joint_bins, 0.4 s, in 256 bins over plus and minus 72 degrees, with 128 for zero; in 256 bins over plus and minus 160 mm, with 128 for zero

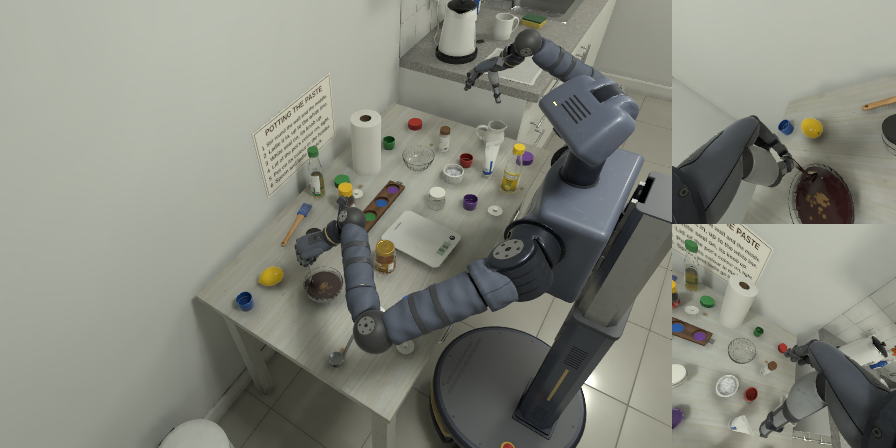R joints 16 80 16 119 73 -93 35, 440 -440 1108, 0 0 -100, 98 -21 0, 96, tips 15 -12 123, 21 106 124, 4 106 125, -13 107 122, -28 104 102. L joints 54 44 -60 102 19 -93 83, 610 289 896, 14 10 -99, -77 -61 -17, 0, tips 15 -39 123, 17 -50 125, 7 -45 63, -10 -43 56, -22 -42 51. Torso joints 678. Base. Camera -18 872 1957, 45 -51 -73, -80 -59 -7

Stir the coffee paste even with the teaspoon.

128 128 127 128 128 129 128 255 128 128 128 128 128 128 128 128 128 128 128 128 128 128 128 121 132 138 138 142 133 137 0 128 128 128 128 128 128 128 128 128 128 128 128 128 128 128 128 128 128 128
